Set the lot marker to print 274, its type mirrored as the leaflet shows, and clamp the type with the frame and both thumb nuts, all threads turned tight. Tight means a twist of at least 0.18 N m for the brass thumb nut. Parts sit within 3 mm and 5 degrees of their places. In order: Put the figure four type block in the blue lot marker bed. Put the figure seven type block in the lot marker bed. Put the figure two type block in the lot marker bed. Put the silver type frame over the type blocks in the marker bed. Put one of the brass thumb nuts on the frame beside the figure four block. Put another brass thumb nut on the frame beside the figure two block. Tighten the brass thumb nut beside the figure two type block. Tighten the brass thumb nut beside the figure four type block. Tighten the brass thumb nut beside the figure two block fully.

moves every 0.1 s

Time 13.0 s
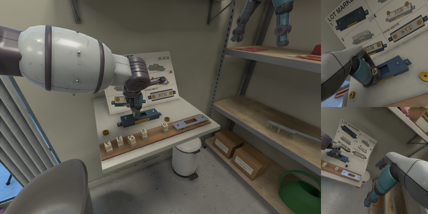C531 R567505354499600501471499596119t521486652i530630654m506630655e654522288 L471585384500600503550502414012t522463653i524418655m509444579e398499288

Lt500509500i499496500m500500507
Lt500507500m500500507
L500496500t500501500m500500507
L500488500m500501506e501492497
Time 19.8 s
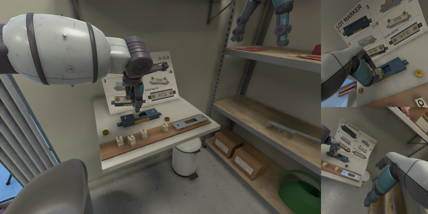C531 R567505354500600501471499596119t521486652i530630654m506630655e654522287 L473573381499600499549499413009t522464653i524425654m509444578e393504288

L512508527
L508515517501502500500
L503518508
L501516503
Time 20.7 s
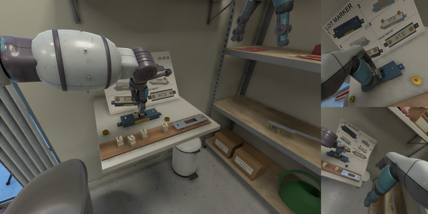C531 R567505354499600501471499596119t521486652i530630654m506630655e654522288 L476580387499600500547500412009t522464653i524425654m509444578e399510293

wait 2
L499500499500499499500
L497501499500498499500
L496502498
L496503499500498500500e499498499
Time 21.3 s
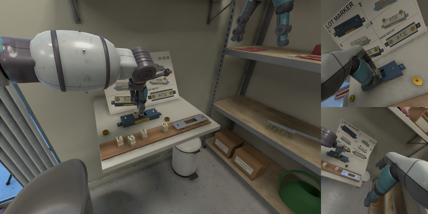C531 R567505354499600501471499596119t521486652i530630654m506630655e654522288 L476580387500600500548500412009t522464653i524425654m509444578e398510292

L498504499
L499504500
L500506499
L499505500
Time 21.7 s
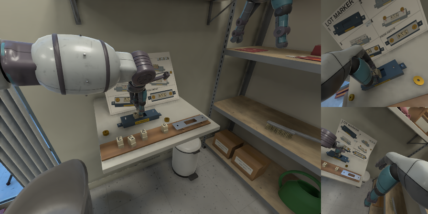C531 R567506354499600501471499596119t521486652i530630654m506630655e654523287 L475583387500600500549500413009t522464653i524425654m509444578e398511293

L499505500
L499505499
L499505499
L500505499
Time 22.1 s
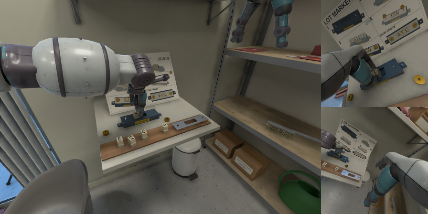C531 R567505354499600501471499596119t521486652i530630654m506630655e654523287 L474585387500600500549500413009t522464653i524425654m509444578e397513293

L500504500
L500503500
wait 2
Lt501495499i501505499
Lt500501500i500501500
Li500499500
Lt500501500
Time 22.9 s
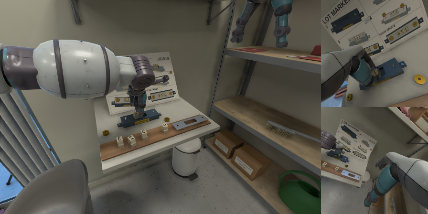C531 R567505354499600501471499596119t521486652i530630654m506630655e654523287 L474586387500600500549500413012t522466653i524424655m509444578e397513293

Lt500501500i500499500
Lt500501500i500499500
Lt500505500i499494500m500500501
Lt500505500i498490500m500501506
Li498489500m500502509
Lt500501500i498491500m500502509
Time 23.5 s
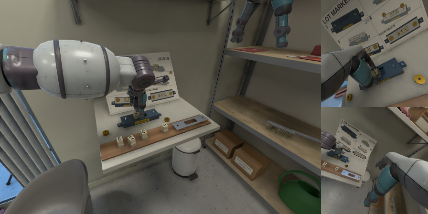C531 R567505354499600501471499596119t521486652i530630654m506630655e654523288 L474586387500600500549500413020t521471653i523415654m509445584e397513293

L500496500t500499500m500500507
L500486500i500501500m500500503
L500477495500499500500i500503500m500500503e500484495
L499472485500498500500
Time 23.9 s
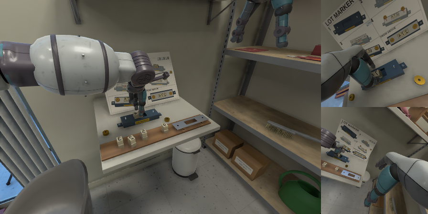C531 R567505354499600501471499596119t521486652i530630654m506630655e654522287 L474581386500600500550500413021t521470653i522412655m509446590e397510292

L499476470500496500500i500502500m500500503
L498486457500493500500e487486487
L498497448500492500500e485488486
L498500446499492500500e486491487
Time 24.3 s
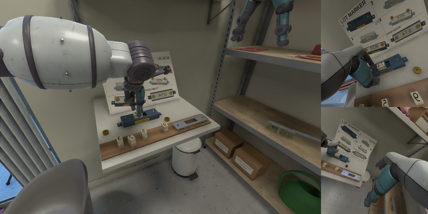C531 R567505354499600501471499596119t521486652i530630654m506630655e654522288 L474575371500600501556501417020t522470653i522414655m509446593e392504287

L498500448499492500500e488491488
L498501453499493500500e490494490
L498501459499494501500e493493492
L498503466498495501500e496496495
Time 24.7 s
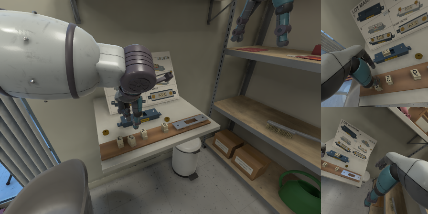C531 R567505354499600501471499596119t521486652i530630654m506630655e654522288 L473575353501600502563501423020t522470653i522414655m509446593e387501282

L499504475498496500500
L500508483
L500508491499498500500
hold
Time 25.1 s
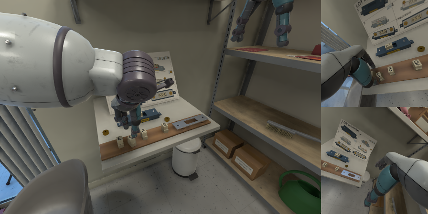C531 R567505354499600501471499596119t521486652i530630654m506630655e654522288 L472577344501600501567500426020t522470653i522414655m509446593e386501281

hold
hold
hold
hold
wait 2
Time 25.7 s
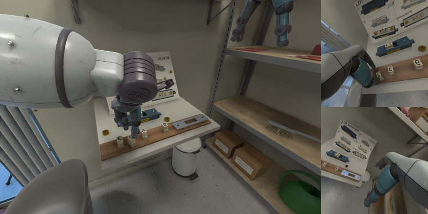C531 R567505354499600501471499596119t521486652i530630654m506630655e654522288 L472577344501600500568500426020t522470653i522414655m509446593e386501281

L500507500500501501500
L500514500
L500518500
L500516500e501505503
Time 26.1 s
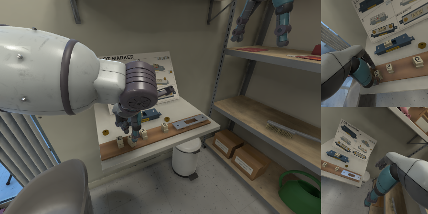C531 R567505354500600501471499596119t521486652i530630654m506630655e654522288 L472583344500600500567500426020t522470653i522414655m509446593e386504282

L500513500
L500509499
L500505499
hold
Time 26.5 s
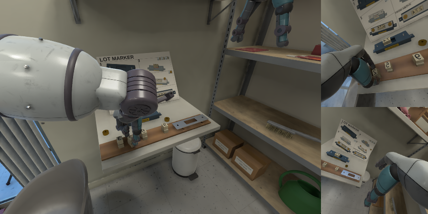C531 R567505354499600501471499596119t521486652i530630654m506630655e654522288 L472586344500600500567500426020t522470653i522414655m509446593e386505283

hold
Li500501500
Lt500496500i501504500
hold
Li501504500
Lt500497500i500504500
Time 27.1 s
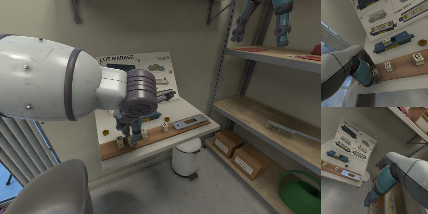C531 R567505354499600501471499596119t521486652i530630654m506630655e654522288 L472586344500600500567500426014t522466653i523418655m509446593e386505283

Lt500497500i500504500
Lt500497500i500504500
Lt499497500i500504500
Lt500497500i500499500
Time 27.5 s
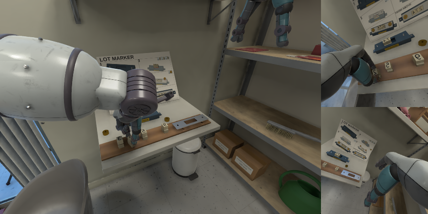C531 R567505354499600501471499596119t521486652i530630654m506630655e654522288 L472586344500600500567500426009t521464653i523422655m509446593e386505283

Li500503499m500500499
Lt501493498i501508498m500500496
Lt501490497i502512497
Lm500500496
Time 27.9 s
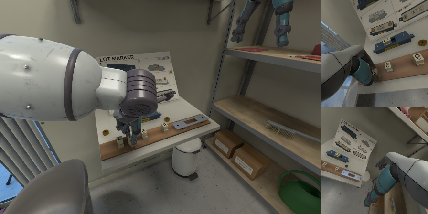C531 R567505354499600501471499596119t521486652i530630654m506630655e654522288 L472586344500600500567500426008t522462653i524423655m509446590e386505283

Lt501489497i502511497m500500496
Lm500500496
Lm500500496
Lm500500496
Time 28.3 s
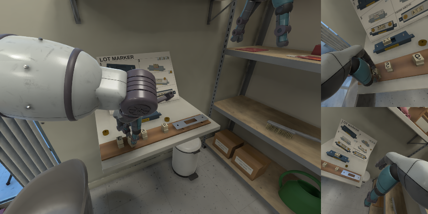C531 R567505354499600501471499596119t521486652i530630654m506630655e654522288 L472586344500600500567500426007t522462653i524423655m509446585e386505283

hold
L500495500m500500496
L500487500
L501476504
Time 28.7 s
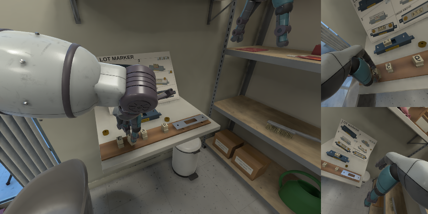C531 R567505354499600501471499596119t521486652i530630654m506630655e654522288 L472583344500600500567500426007t522462653i524423655m509445580e386504283

L502468509500501500500m500499498e502484495
L504471522499504500500e505486498
L507483537499506500500e511495506
L509496549500508500500e516504513
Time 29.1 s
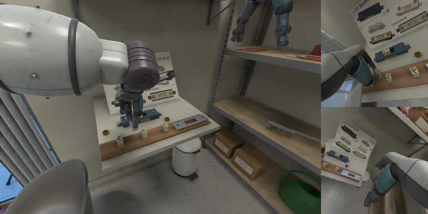C531 R567505354500600501471499596119t521486652i530630654m506630655e654522288 L474573354500600499563499422008t522462653i524423655m509445579e388500283

L510500554501508500500e516509515
L509500554501508500500e517509515
L509500553501508500500e518509515
L508499550501508499500e518508514
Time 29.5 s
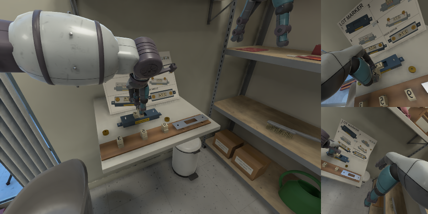C531 R567505354500600501471499596119t521486652i530630654m506630655e654522288 L478573376499600499553499415008t522462653i524423655m509444579e396503289

L508501545501507499500
L506505536502506500500
L505513525502504500500
L503518513
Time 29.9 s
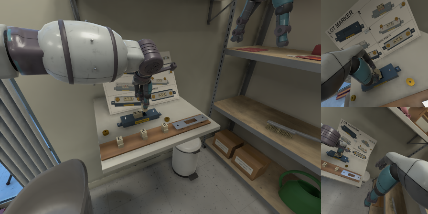C531 R567505354500600501471499596119t521486652i530630654m506630655e654522288 L481576388499600499547499412008t522462653i524423655m509444579e402507294

L501517505
L500511501e498504500
L500506500501501500500e499499499
Le499499499
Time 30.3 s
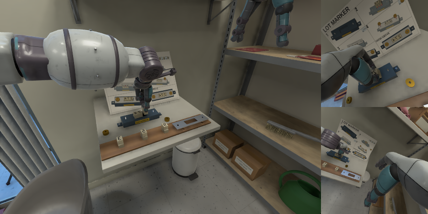C531 R567505354500600501471499596119t521486652i530630654m506630655e654522288 L481580389499600500547500411008t522462653i524423655m509444579e403509295

hold
hold
hold
Lt502490498
hold
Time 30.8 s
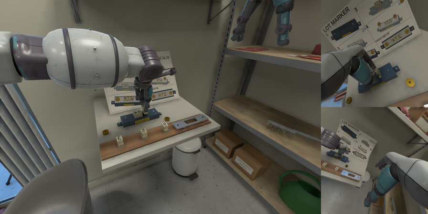C531 R567504353499600501471499596119t521486652i530630654m506630655e654522288 L481579389499600500547500411008t522462653i524423655m509444579e403509295

hold
L499501499500499500500
L497501498501498500500
L496502497502497501500
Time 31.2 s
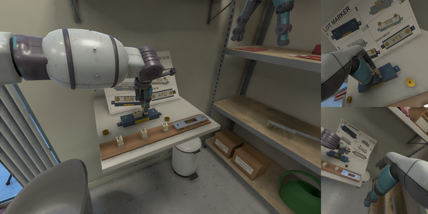C531 R567504353499600501471499596119t521486652i530630654m506630655e654522288 L481580389499600500547500412008t522462653i524423655m509444579e402509295

L497502498
L498503498501499501500
L499505499
L500506500
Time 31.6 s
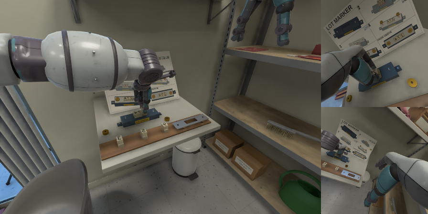C531 R567504353499600501471499596119t521486652i530630654m506630655e654522288 L479581388498600502549503413008t522462653i524423655m509444579e402510294

L500506500
L500505500
L500505500
L500505500
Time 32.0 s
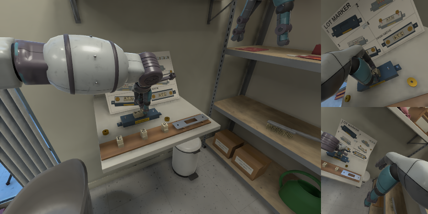C531 R567504353499600501471499596119t521486652i530630654m506630655e654522288 L479583388498600502549503413008t522462653i524423655m509444579e402511295

L500506500
L500505500
hold
hold
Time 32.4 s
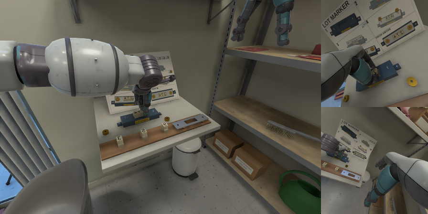C531 R567504353499600501471499596119t521486652i530630654m506630655e654522288 L479585388498600502549503413008t522462653i524423655m509444579e402512295

Lt502492498i501508498
Lt500497499i500503499
Lt500501500i500499500
hold
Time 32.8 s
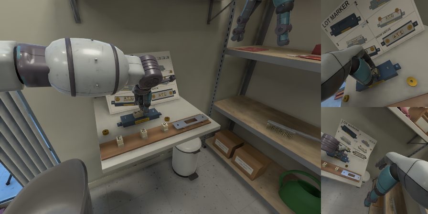C531 R567504353499600501471499596119t521486652i530630654m506630655e654522288 L479585388498600502549503413010t522463653i524421655m509444579e402512295

Lt500501500
Lt500501500i500499500
Lt500503500i499497500
Lt500506500i499494500m500501504
Lm500502508
Li500497500m500502509
